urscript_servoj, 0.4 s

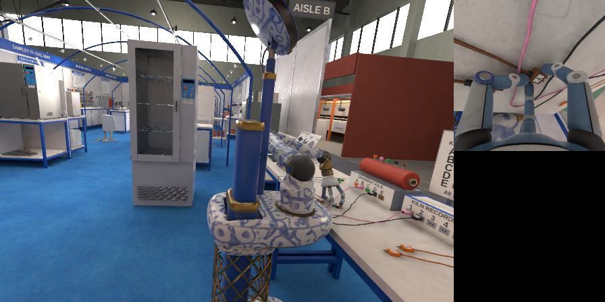R joints -104 76 -79 119 59 61 63, 366 191 862, 15 -40 -90, 36 -83 43, 27, tips 0 -9 132, 28 16 146, -20 11 147. Torso joints 541. Base. Camera -327 -796 1325, 11 97 -20, 99 -10 6
servoj([-1.8131, 1.3265, -1.3778, 2.0836, 1.0247, 1.0674, 1.1004])
rq_move(207)
set_thumb([0.000, -0.009, 0.132])
set_index([0.028, 0.016, 0.146])
set_middle([-0.020, 0.011, 0.147])
set_torso([0.541])
set_base([0.000, 0.000, 0.0000])

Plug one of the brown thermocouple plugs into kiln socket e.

rq_move(252)
set_index([0.009, 0.005, 0.139])
set_middle([0.000, 0.000, 0.137])
